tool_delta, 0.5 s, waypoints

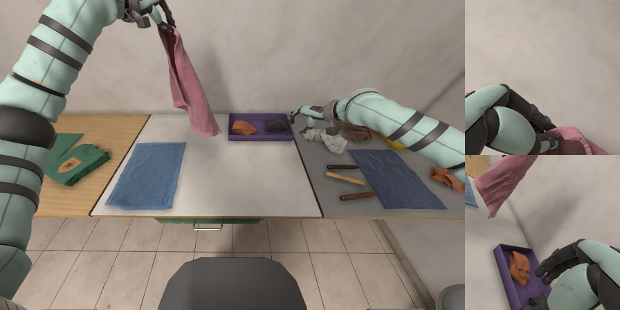R 232 354 448, -16 97 21, -57 -26 78, 37, tips 13 14 104, 18 64 105, 3 64 105. L -182 91 586, 25 77 59, -31 64 -70, 0, tips 12 -32 105, 18 -45 106, 4 -45 106. Base. Head 0 45. Camera 1438, 0 75 66, 100 0 0

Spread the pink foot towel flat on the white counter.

R502505502500500500501t500500500i499501500 L493501503500500500499t507459473i497529483m501514491 B490487500
